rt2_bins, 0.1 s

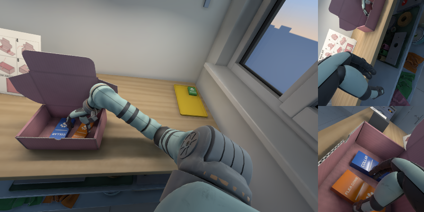R 530 -231 831, -7 19 -98, 91 41 1, 63, tips 13 1 105, 18 77 105, 3 77 105. L 560 330 956, 24 6 -97, -28 96 -1, 27, tips 12 -20 105, 18 -60 105, 4 -60 105. Base. Head -59 37. Camera 139 -74 1316, 29 -69 -66, -84 -51 17

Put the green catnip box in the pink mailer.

0 128 128 137 123 125 128 55 128 128 128 128 128 128 128 128 128 128 128 128 128 128 128 167 128 128 128 128 128 128 128 128 128 128 128 128 128 128
